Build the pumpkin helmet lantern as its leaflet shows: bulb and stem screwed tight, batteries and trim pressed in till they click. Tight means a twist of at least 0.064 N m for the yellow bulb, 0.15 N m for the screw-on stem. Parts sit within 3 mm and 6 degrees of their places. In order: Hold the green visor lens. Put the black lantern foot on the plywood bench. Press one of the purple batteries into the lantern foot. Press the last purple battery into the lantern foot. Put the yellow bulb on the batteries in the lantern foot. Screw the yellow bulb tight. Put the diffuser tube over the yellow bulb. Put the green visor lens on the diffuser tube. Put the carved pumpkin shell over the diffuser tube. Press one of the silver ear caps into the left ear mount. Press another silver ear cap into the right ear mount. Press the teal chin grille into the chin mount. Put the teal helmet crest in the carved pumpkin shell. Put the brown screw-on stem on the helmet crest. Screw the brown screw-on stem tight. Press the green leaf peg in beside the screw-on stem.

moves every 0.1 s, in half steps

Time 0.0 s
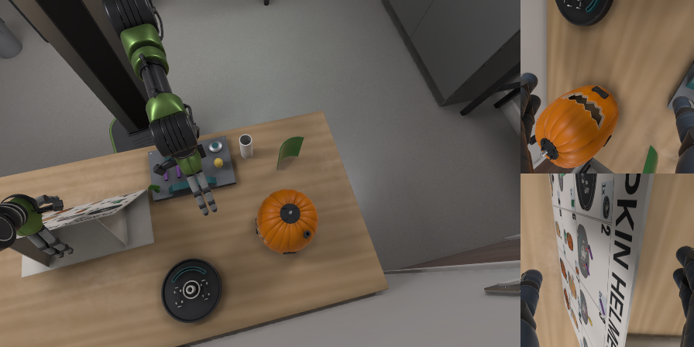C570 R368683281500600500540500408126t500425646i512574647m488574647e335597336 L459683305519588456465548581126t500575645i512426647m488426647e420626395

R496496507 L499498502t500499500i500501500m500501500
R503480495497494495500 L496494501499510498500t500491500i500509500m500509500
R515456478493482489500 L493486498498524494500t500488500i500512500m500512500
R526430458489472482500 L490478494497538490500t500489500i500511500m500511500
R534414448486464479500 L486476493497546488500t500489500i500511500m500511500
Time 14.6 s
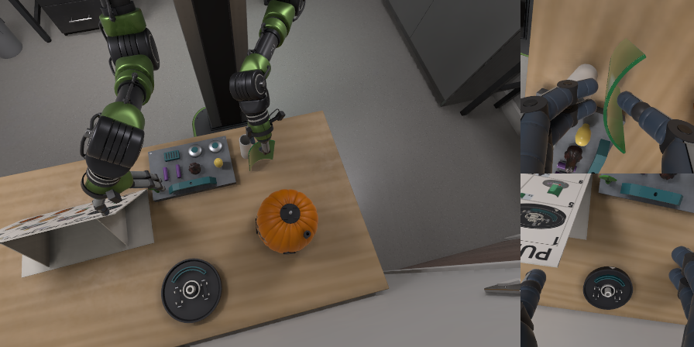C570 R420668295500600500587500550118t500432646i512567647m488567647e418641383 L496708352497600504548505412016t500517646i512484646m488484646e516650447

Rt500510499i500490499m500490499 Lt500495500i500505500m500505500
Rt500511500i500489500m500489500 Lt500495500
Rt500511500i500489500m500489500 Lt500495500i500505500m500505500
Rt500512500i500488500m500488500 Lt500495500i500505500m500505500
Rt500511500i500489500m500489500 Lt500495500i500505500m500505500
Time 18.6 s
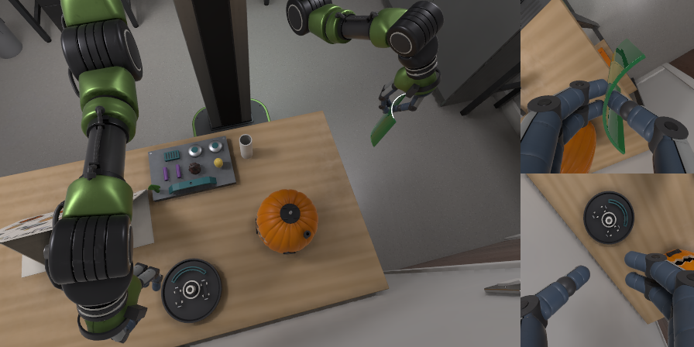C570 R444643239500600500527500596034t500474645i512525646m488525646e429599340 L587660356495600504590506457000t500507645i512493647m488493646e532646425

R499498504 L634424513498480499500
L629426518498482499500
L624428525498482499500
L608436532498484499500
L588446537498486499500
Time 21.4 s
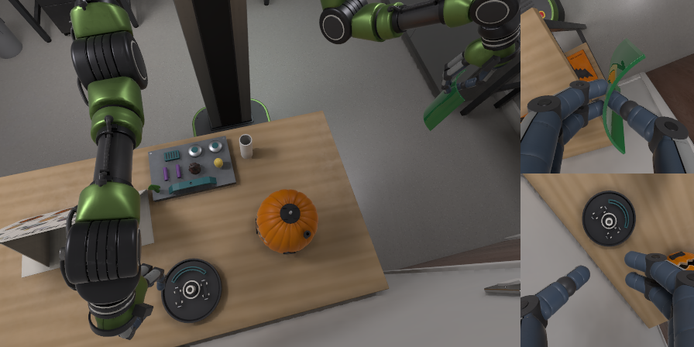C570 R444650239500600500527500596034t500474645i512525646m488525646e429606340 L619650363495600501596505471000t500507645i512493646m488493646e553644415

R497568505e501554498 L498568501e498560499
R497564505e501552498 L498564501e499558498
R499556502e501550496 L498556501e501556496
R499556502e501550496 L497556503e501558496
R499558502e501552496 L497558503e501558496
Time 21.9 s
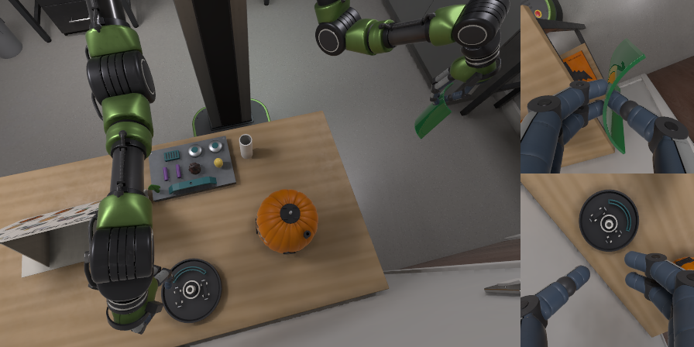C570 R444663240500600500527500596034t500474645i512525646m488525646e429617341 L619662363495600501596505471000t500507645i512493646m488493646e552655415

R497558503e501552496 L499556502e501558496
R497558503e501552496 L499558502e501558496
R497556503e501552496 L499556502e503556495
R497556503e501552496 L499556502e503556495
R499558502e501552496 L497556503e501558496
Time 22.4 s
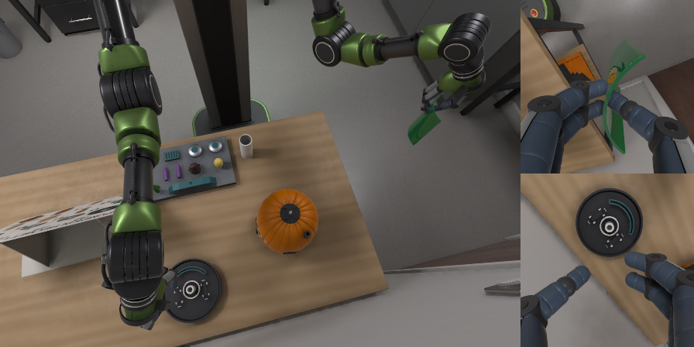C570 R444674240500600500527500596034t500474645i512525646m488525646e429629341 L619674363495600501596505471000t500507645i512493646m488493646e552666416

R499556502e501552496 L496556501e503558495
R499560502e501554496 L496558501e501560496
R497560503e501554498 L498560501e501560496
R497560505e501554498 L499558502e501558496
R497558505e501552498 L499556502e501556496
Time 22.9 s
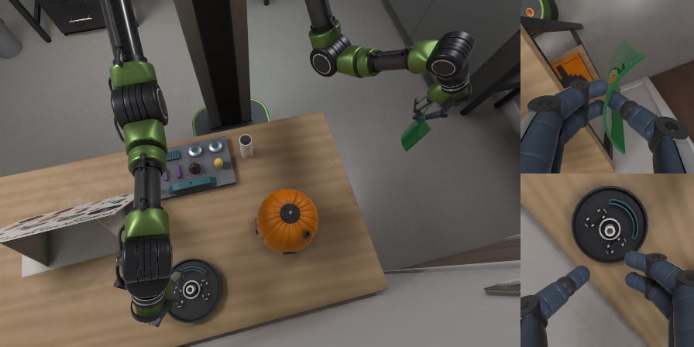C570 R444685239500600500527500596034t500474645i512525646m488525646e429640340 L619685363495600501596505471000t500507645i512493646m488493646e552678415

R497554505e501550498 L499554502e501554496
R499552502e501548496 L499552502e503554495
R499554502e501550496 L499554502e503556495
R499558502e501552496 L498558501e501558496
R499560502e501552496 L498558501e501558496
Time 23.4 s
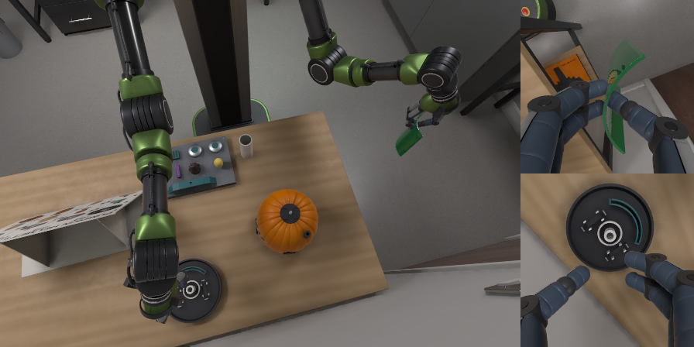C570 R444696240500600500527500596034t500474645i512525646m488525646e429651340 L619696363495600501596505471000t500507645i512493646m488493646e552689415

R497558503e501552496 L496556501e501558496
R497556503e501552496 L497556503e501558496
R497556503e501552496 L497556503e501558498
R497556503e501552496 L499556502e501556496
R499556502e501552496 L499556502i500508496m500508496e501556496
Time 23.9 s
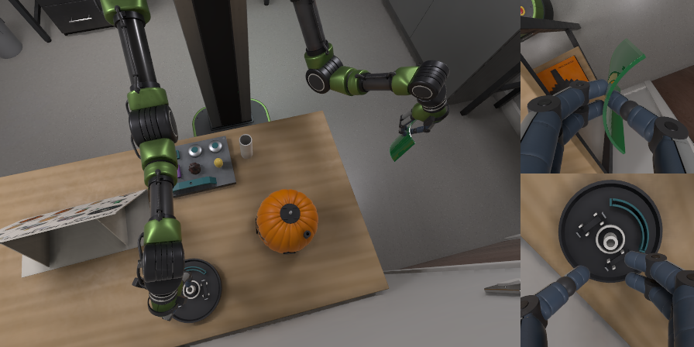C570 R444707240500600500527500596034t500474645i512525646m488525646e429662340 L619707363495600501596505471000t500507645i512493646m488493646e552700415

R499554502e501552496 L499554502e503556495
R499550502e501552496 L498550501e504556493
R499542502e501548496 L498542501e506552492
R499532502e501536496 L498532501e504540493
R499522502e501522496 L499520502e503526495
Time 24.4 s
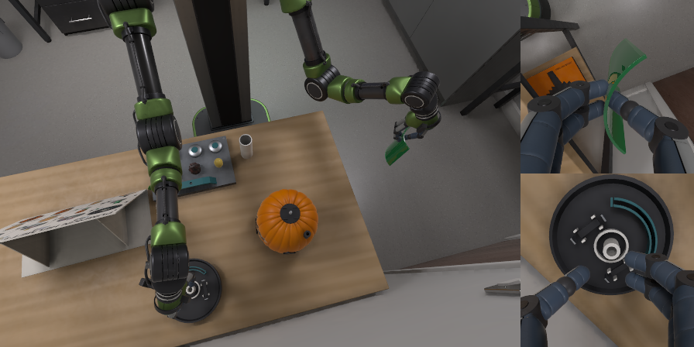C570 R444717240500600500527500596034t500474645i512525646m488525646e429672340 L619716363495600501596505471000t500508645i512493646m488493646e553710415

hold
hold
hold
R497500503
hold
hold
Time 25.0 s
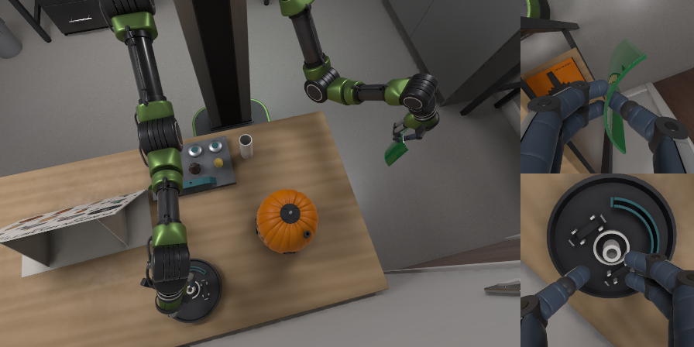C570 R444718240500600500527500596034t500474645i512525646m488525646e429674340 L619718363495600501596505471000t500508645i512493646m488493646e553712415

R500524506
R501548510501500502500
R501564512
R500562508
R499552504
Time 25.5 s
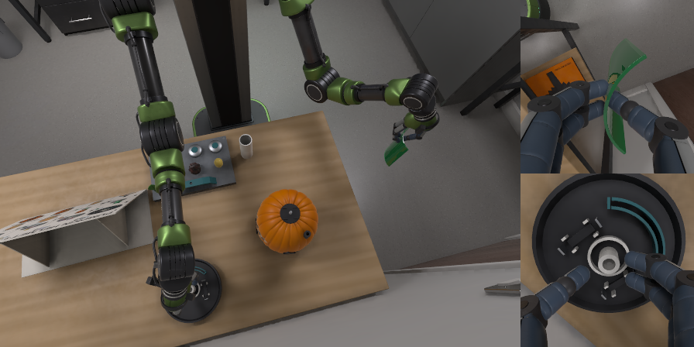C570 R445727241499600500527500596034t500474645i512525646m488525646e429676341 L619718363495600501596505471000t500508645i512493646m488493646e553712415

R497540503
R497530503
R497522503
hold
hold
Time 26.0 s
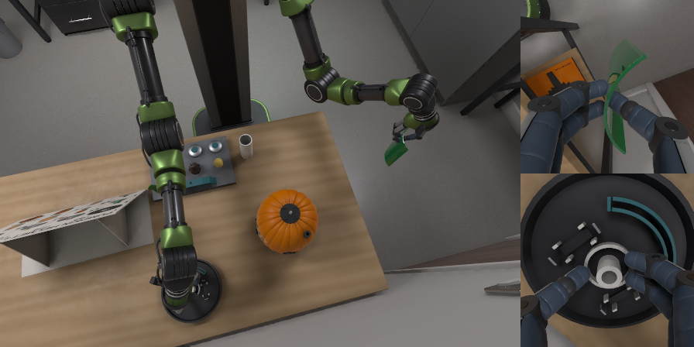C570 R445732241499600500527500596034t500474645i512525646m488525646e429677342 L619718363495600501596505471000t500508645i512493646m488493646e553712415

hold
hold
Rt500505500i500496500m500496500
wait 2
Ri500496500m500496500
Rt500499500i500496501m500496501
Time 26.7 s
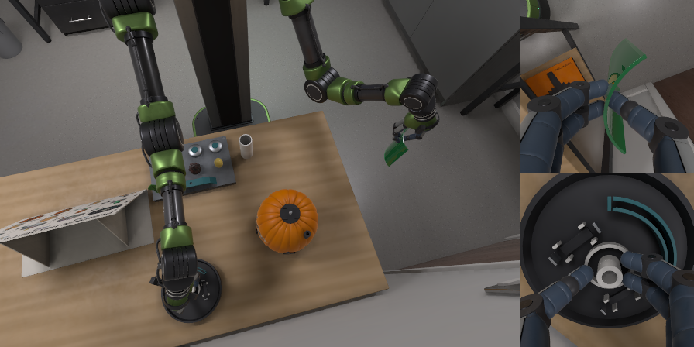C570 R445732240499600500527500596027t500478646i512521646m488522646e429677342 L619718363495600501596505471000t500508645i512493646m488493646e553712415

hold
Ri500496500m500496500
Ri500494500m500495500
Ri500494500m500495500
Ri500495500m500495500
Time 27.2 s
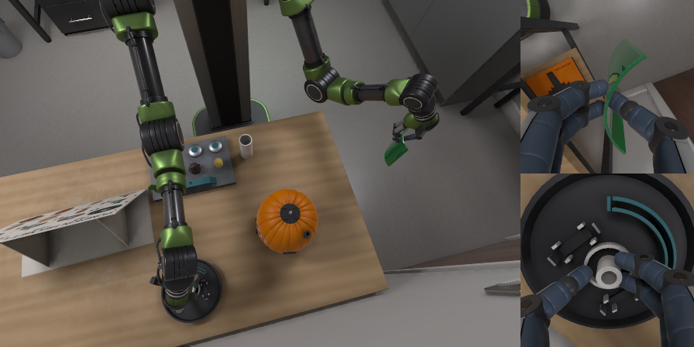C570 R445732241499600501527500596022t500477646i512515647m488516647e429677342 L619718363495600501596505471000t500508645i512493646m488493646e553712415

Rt500504499i500497499m500497499
Rt500513496i500491496m500491496
Rt500521491i500485493m500485493
Rt500524489i500483492m500483492
R499492502t500524490m500483493
R499480504
R500466515500492500500
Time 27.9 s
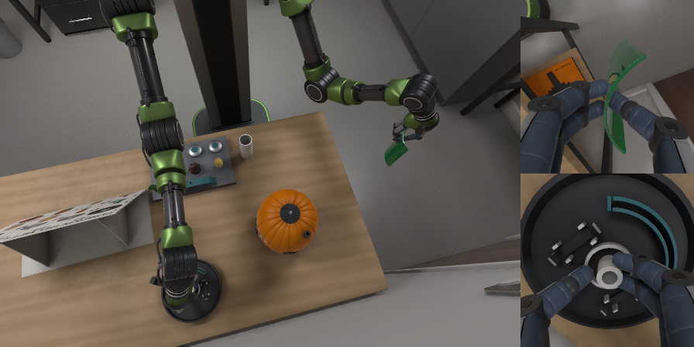C570 R445732241499600501527500596019t500478645i512513646m488515646e429677342 L619718363495600501596505471000t500508645i512493646m488493646e553712415

R500450533499480498500
R504442561499472498500
R505440592499468498500
R509444615500470500500
R513448629500472500500
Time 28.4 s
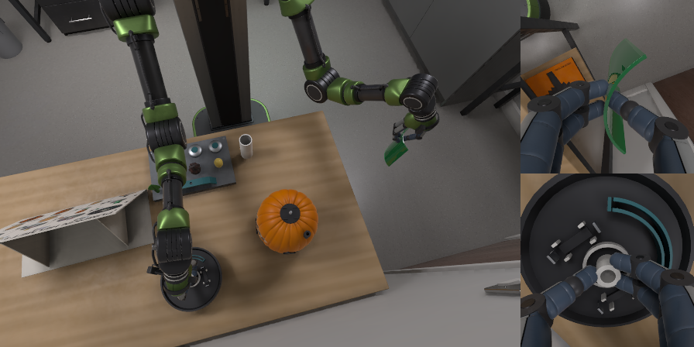C570 R445723251500600500512500599012t500483643i512511646m488513646e427690351 L619718363495600501596505471000t500508645i512493646m488493646e553712415

R518454634500476500500i500484493m500483493
R521458635502478499500
R527460636502480499500
R531460635502482499500 Li500507497m500506497
R537460633502484499500
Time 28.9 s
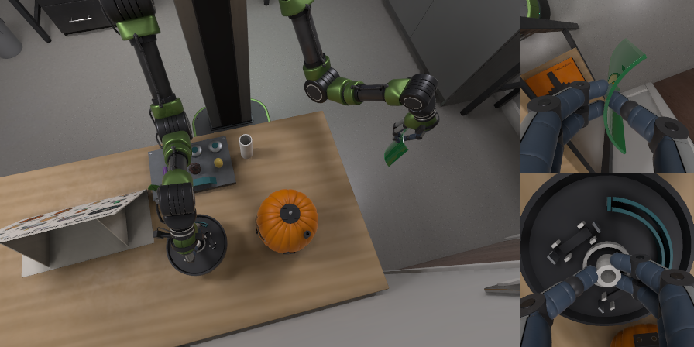C570 R450716276500600499498501600012t500483643i512511646m488513646e427705365 L619718363495600501596505471000t500508645i512493646m488493646e553712415

R540460630502484499500
R545458627502486499500
R551458625502486501500
R558456621502488501500
R566456617502488499500
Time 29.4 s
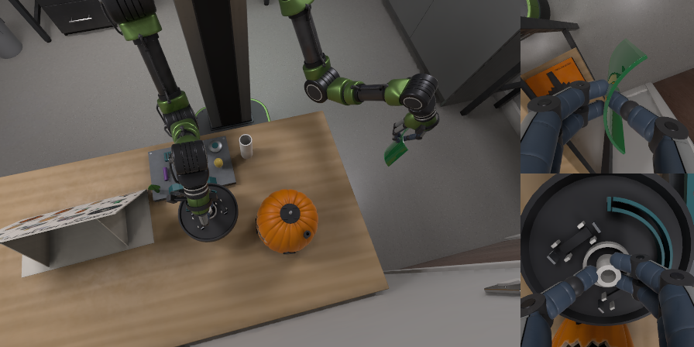C570 R458709300499600499488501599012t500483643i512511646m488513646e430711376 L619718363495600501596505471000t500507645i512493646m488493646e553712415

R573456613502488499500
R578456608502488499500
R585456604502490499500
R592456598502490499500
R598458592502490499500
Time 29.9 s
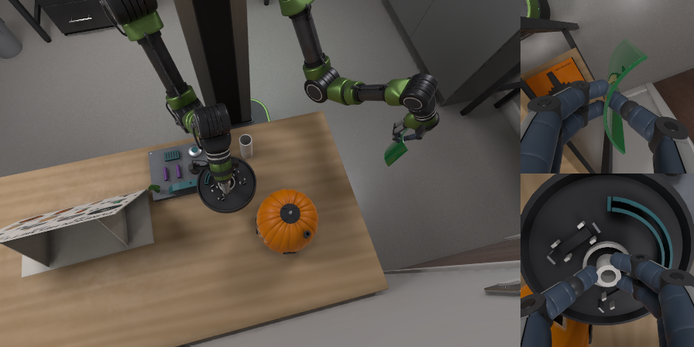C570 R473702320499600500481500598012t500484643i512511646m488513646e438712383 L619718363495600501596505471000t500507645i512493646m488493646e553712415

R603462587500490500500
R607466579500492500500
R612472574500492500500
R617482569502492499500
R621492561t500517493m500482492
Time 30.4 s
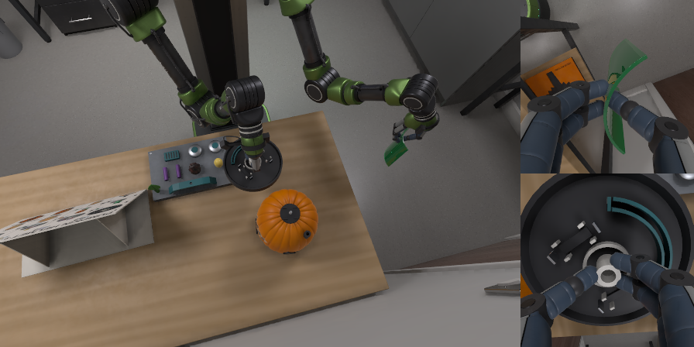C570 R494697335499600500475500597012t500484643i512511646m488513646e450709387 L619718363495600501596505471000t500507645i512493646m488493646e553712415

R622506557501494498500
R621524551499494498500
R612546547
R600568542
R582588537
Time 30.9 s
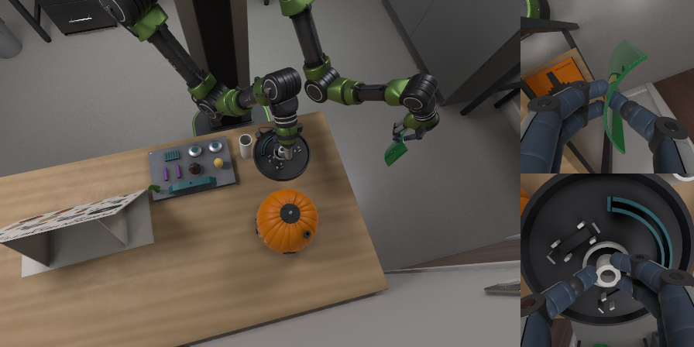C570 R516703344499600500472500596012t500483643i512511646m488513646e458706393 L619718363495600501596505471000t500507645i512493646m488493646e553712415

R562606533
R542614528499502498500
R524612523499504498500
R510598516
R503580510
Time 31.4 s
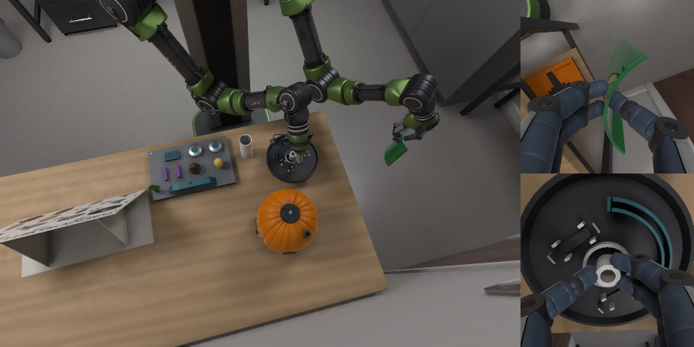C570 R526723349499600500473500596012t500483644i512511646m488513646e454711400 L619718363495600501596505471000t500507645i512493646m488493646e553712415

R499556504
R499532502
hold
hold
hold
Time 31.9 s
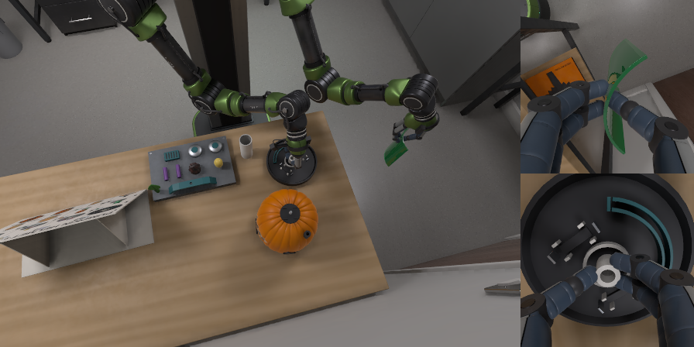C570 R526731349499600500473500596012t500483644i512511646m488513646e451713401 L619718363495600501596505471000t500507645i512493646m488493646e553712415

hold
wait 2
R498494501502500499500
R498494501502500501500
R498496501
R498498501
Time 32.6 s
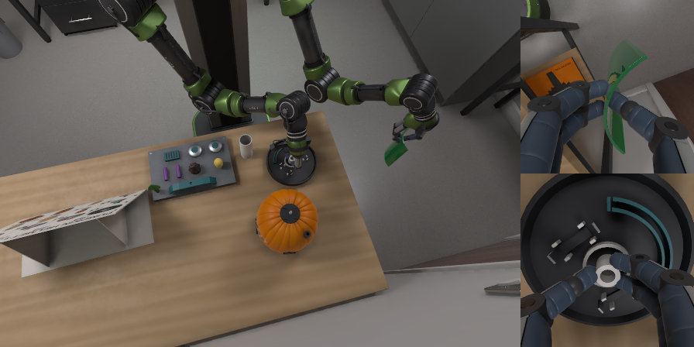C570 R526731349499600501473499596012t500483644i512511646m488513646e452713401 L619718363495600501596505471000t500507645i512493646m488493646e553712415

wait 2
R498502501t500513495i500488495m500486494
Rt500505498i500496498m500495498
Rt500499500i500501500m500501500
Rt500498500i500502500m500502500
Rt500497500i500503500m500503500
Rt500496500i500504500m500504500
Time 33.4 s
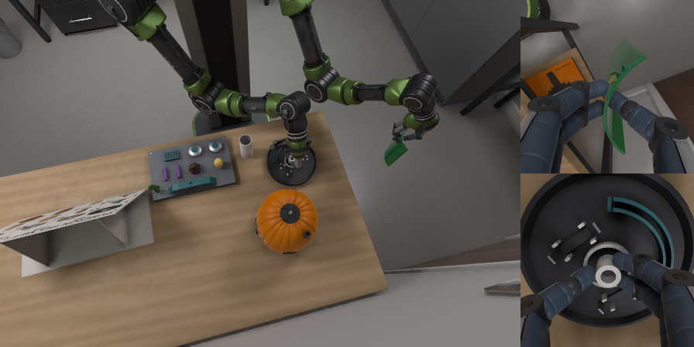C570 R526732349499600501473499596018t500480644i512514646m488516646e452713401 L619718363495600501596505471000t500507645i512493646m488493646e553712415

Rt500493501i500511500m500510500
Rt500495501i500512500
Rt500498501i500508500m500506500
Rt500500501i500503501
R497496503t500500501
R497484503
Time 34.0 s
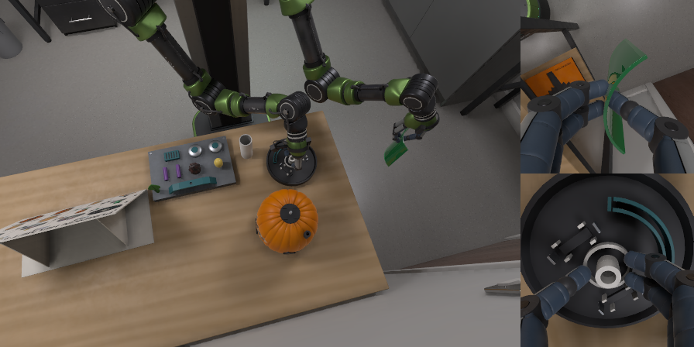C570 R526732349499600501473499596032t500475645i512525647m488524646e452713401 L619718363495600501596505471000t500507645i512493646m488493646e553712415

R499470502
R498446501
R498430501
R498420501
R498422501
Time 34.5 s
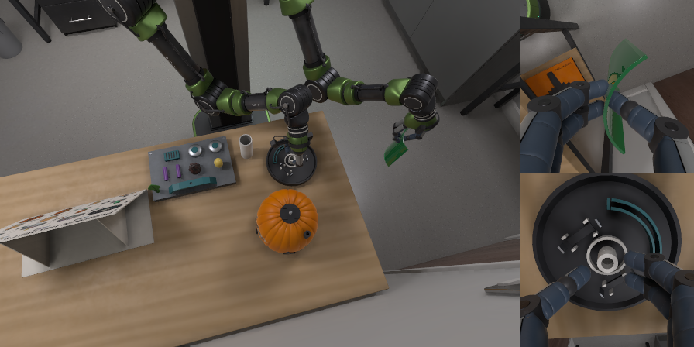C570 R526723349499600501473499596032t500475646i512524647m488524646e455711399 L619718363495600501596505471000t500507645i512493646m488493646e553712415

R499442502
hold
R497484503
hold
hold
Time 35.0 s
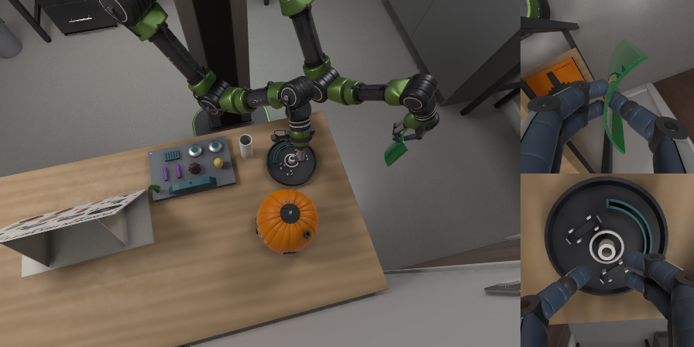C570 R526716349499600501473499596032t500475646i512524647m488524646e458709398 L619718363495600501596505471000t500507645i512493646m488493646e553712415

hold
hold
hold
R498498501
R498498499
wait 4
R499496502 L496494501
R499488502e502488499 L496488501e501488498
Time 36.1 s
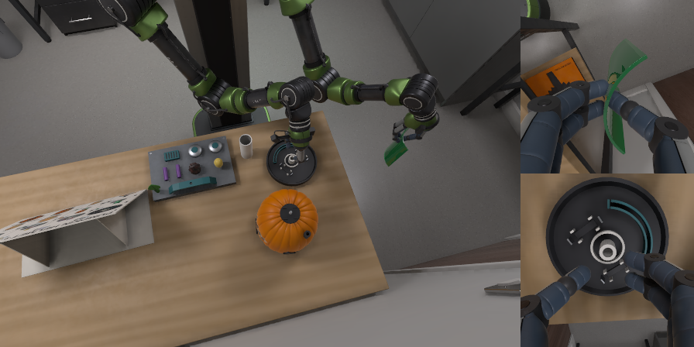C570 R526716349499600501473499596032t500475646i512524647m488524646e458708398 L619718363495600501596505471000t500507645i512493646m488493646e553712415

R499476502e502476499 L496474501e501476498
R498462501e499460498 L498460501e501460498
R498448501e501448498 L499446502e501448498
R498436501e503440497 L499434502e505440495
R499428502e505436497 L499428502e507436494
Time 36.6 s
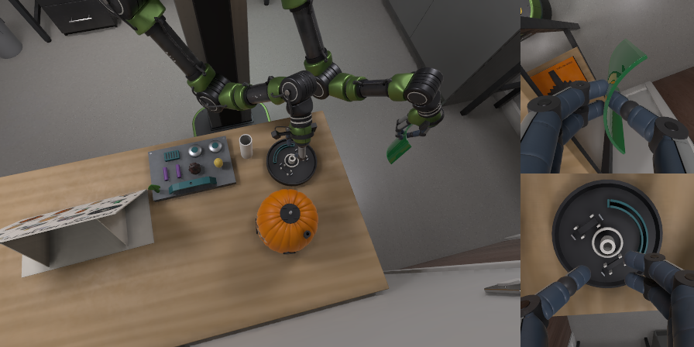C570 R526709349499600501473499596032t500475646i512524647m488524646e458702398 L619711363495600501596505471000t500507645i512493646m488493646e553705415

R497430503e505436497 L498430501e505436495
R497434503e503438497 L498434501e503436495
R496438501e501438498 L498436501e501438498
R498438501e501438498 L496436501e501438498
R498438501e501438498 L497434503e501438498
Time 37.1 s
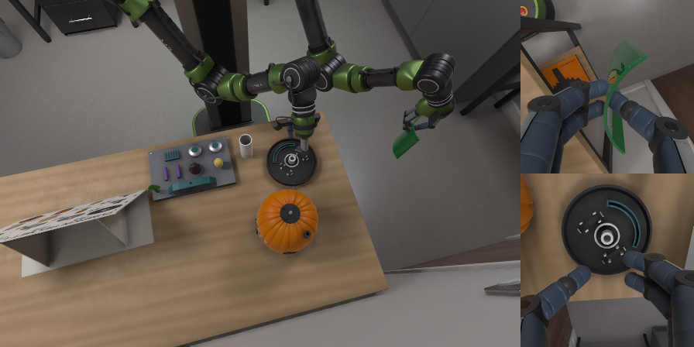C570 R526696349499600501473499596032t500475646i512524647m488524646e459690397 L619698363495600501596505471000t500507645i512493646m488493646e554693414

R499440502e501438498 L497438503e501438498
R497440503e501440498 L499438502e501438498
R497442503e500440500 L499440502e501440498
R496440501e499440498 L498440501e501440498
R498440501e501440498 L496440501e501440498
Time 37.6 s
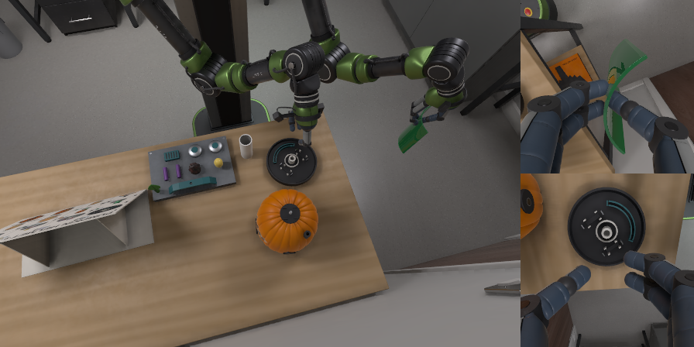C570 R526685349499600501473499596032t500475646i512524647m488524646e459679397 L619687363495600501596505471000t500507645i512493646m488493646e554682414

R498440501e501440498 L496440501e501440498
R499440502e501440498 L496438501e501440498
R497440503e500440500 L499440502e501440498
R497438503e501440498 L499438502e501438498
R497440503e499440498 L499440502e501438498
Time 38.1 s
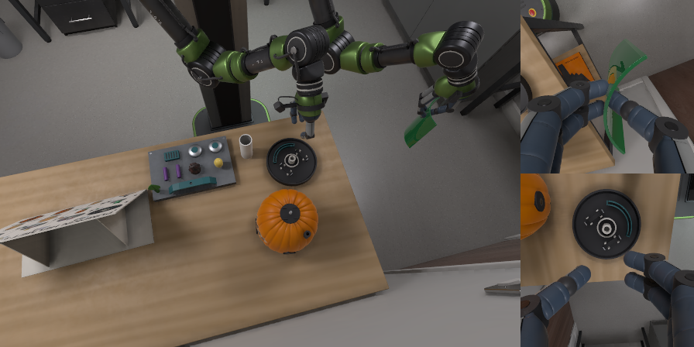C570 R526674349499600501473499596032t500475646i512524647m488524646e459668397 L619676363495600501596505471000t500507645i512493646m488493646e554671414

R496444501e500440500 L497442503e500440500
R498454501e496444501 L496452501e497444503
R498466501e496458501 L496464501e496458501
hold
hold
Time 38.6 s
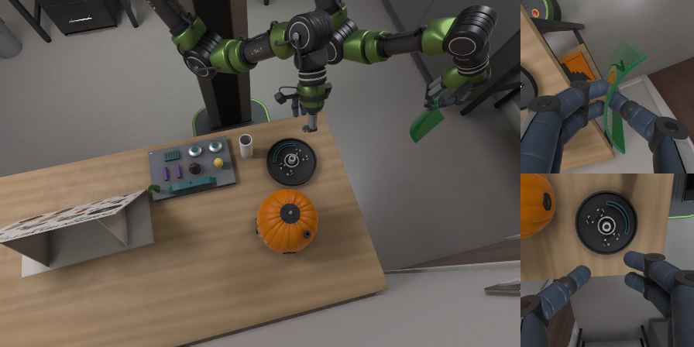C570 R526666349499600501473499596032t500475646i512524647m488524646e458659398 L619668363495600501596505471000t500507645i512493646m488493646e553662415

hold
hold
R466516488501514498500t500505500i500494500m500495500
R436536475503528495500
R404554471505542495500 L497496503
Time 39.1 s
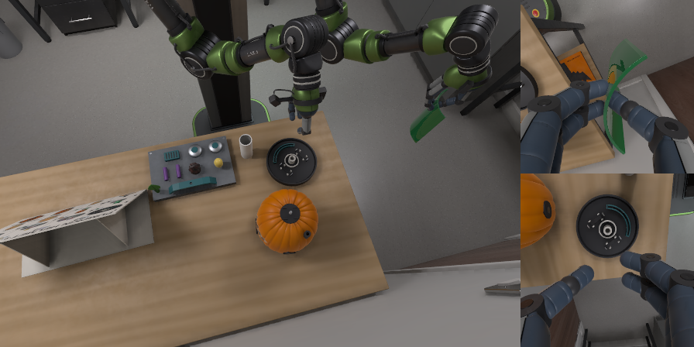C570 R521669347500600502481498598024t500479646i512520647m488521646e456660398 L619668363495600501596505471000t500507645i512493646m488493646e553662415

R388560473504548493500t500503499i500497499
R380560484504552493500t500508497i500494498m500495498
R378560491504552493500t500501500i500500499m500499500
R377558497502554493500t500499501i500501501
R376558499502554493500i500503501
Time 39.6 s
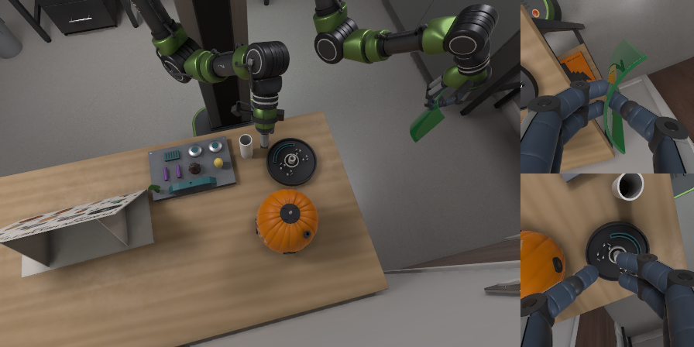C570 R500680344506600504514495599019t500482645i512518646m488518646e440668401 L619668363495600501596505471000t500507645i512493646m488493646e553662415

R374560500502554493500
R372560500502554493500
R371560498501554496500
R371558496501552496500
R373558496501552496500
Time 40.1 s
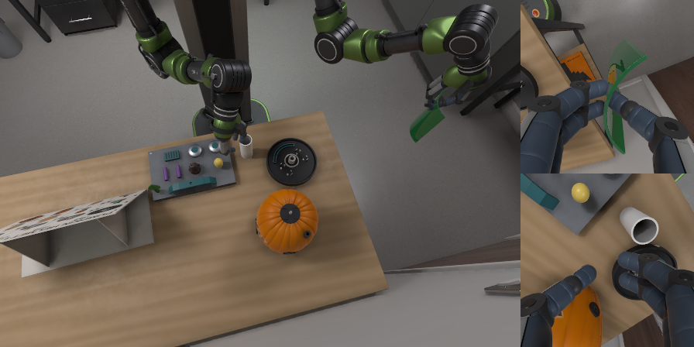C570 R476692343512599502547493588021t500481646i512519647m488519646e423674409 L619668363495600501596505471000t500507645i512493646m488493646e553662415

R372558494501552496500
R373556496501554496500
R373554496501554496500
R373552498501554496500
R373550498501554496500
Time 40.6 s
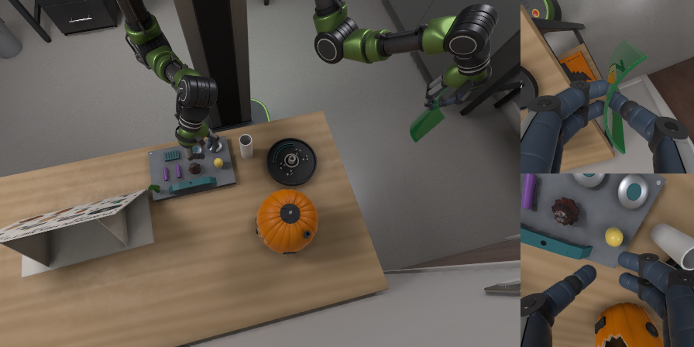C570 R453702341516599498574490567021t500481646i512519647m488519646e411676420 L619668363495600501596505471000t500507645i512493646m488493646e553662415

R374550502501554496500
R377548503499554496500
R377548505499554496500
R382550508499552496500
R399558508499544496500
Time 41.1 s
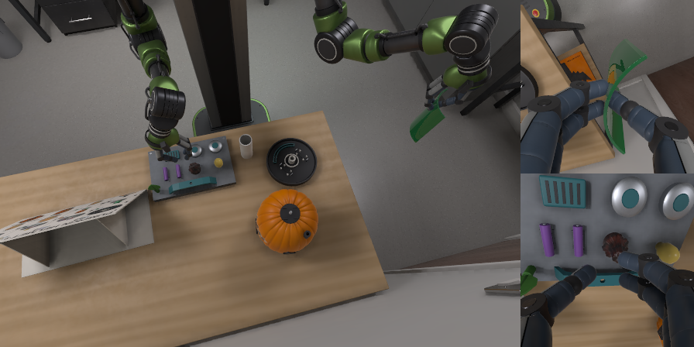C570 R430712341518598493592486537021t500481646i512519647m488519646e406675430 L619668363495600501596505471000t500507645i512493646m488493646e553662415

R421562508498534499500
R452550506498522501500
R474530505
hold
hold
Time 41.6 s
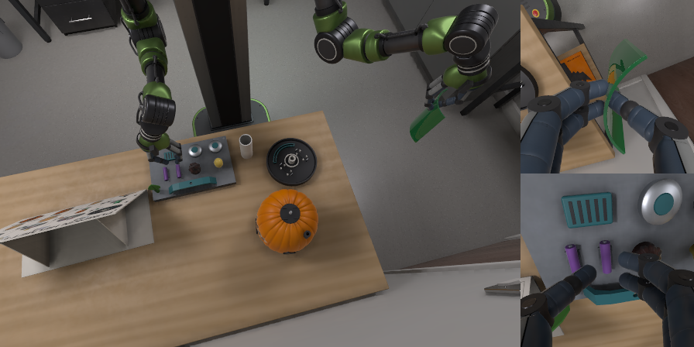C570 R422719342517598490596486526021t500481646i512519647m488519646e406675434 L619668363495600501596505471000t500507645i512493646m488493646e553662415

hold
hold
R503504495500488508500t500497500i500502500m500502500
R508512490502478514500
R510526489502478514500m500502500
R506540492
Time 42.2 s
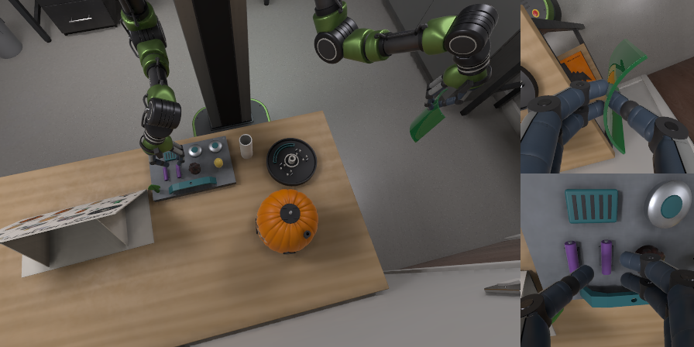C570 R423721341512599492594492534025t500478646i512521647m488520646e406675433 L619668363495600501596505471000t500507645i512493646m488493646e553662415

R501548498
R498550501
R497546503
R499538502
R499528502
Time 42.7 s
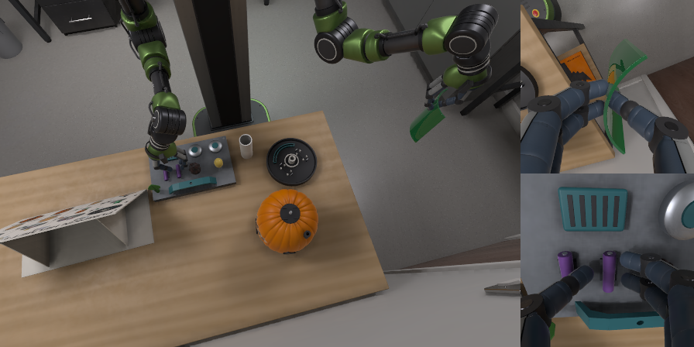C570 R423730340511599492593493535026t500478646i512521647m488521646e406675433 L619668363495600501596505471000t500507645i512493646m488493646e553662415

R499520502
R498512501
hold
R498504501
hold
hold
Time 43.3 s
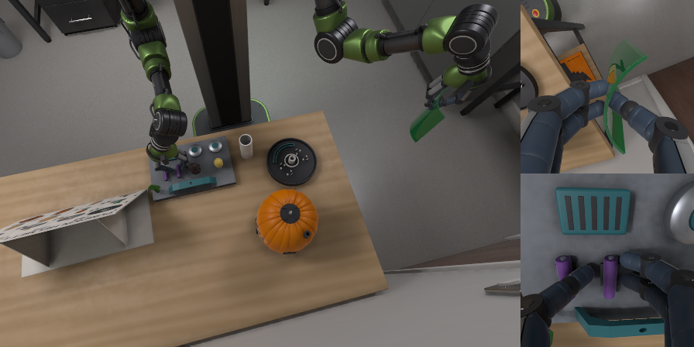C570 R423732340510599492593493535025t500478645i512521647m488521646e406675433 L619668363495600501596505471000t500507645i512493646m488493646e553662415

Rt500505500i500495500m500495500
hold
Ri500495500
Rt500499500i500499500m500495500
Rt500499500m500495500
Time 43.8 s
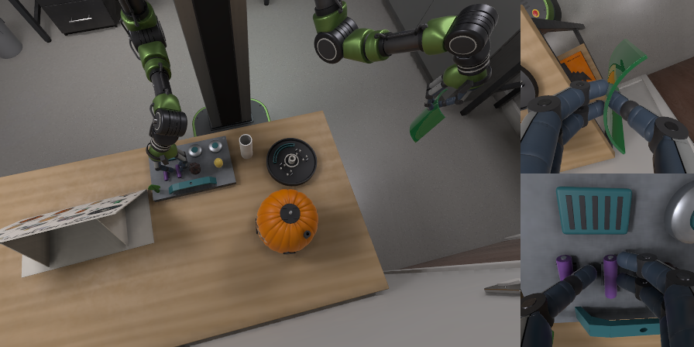C570 R423732340510599492593493535019t500480645i512518647m488515647e405675433 L619668363495600501596505471000t500507645i512493646m488493646e553662415

hold
Rt500503499i500497499m500499499
Rt500507498i500494498m500498498
hold
hold
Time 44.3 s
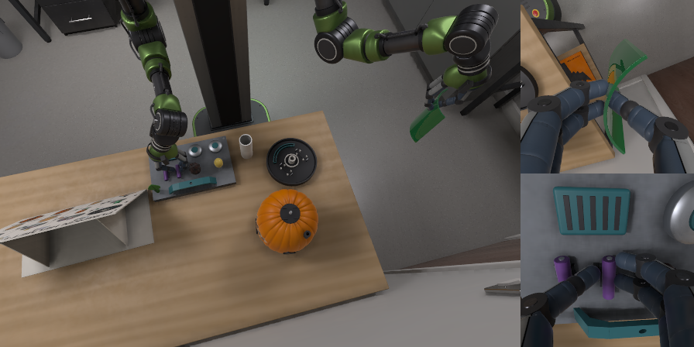C570 R424732340511599492593493535012t500485644i512516646m488513645e406675433 L619668363495600501596505471000t500507645i512493646m488493646e553662415

Rt500503499m500497499
Rt500503499i500495498m500497499
Rt500503499i500494498m500496499
Rt500504499m500496499
R496492501i500493498m500495499
